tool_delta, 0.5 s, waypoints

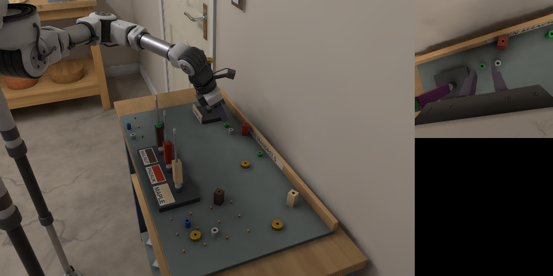R 50 619 991, 41 90 13, 30 0 -95, 32. Base. Camera 685, 0 58 81, 100 0 0

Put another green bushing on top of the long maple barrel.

R510495517503500494500
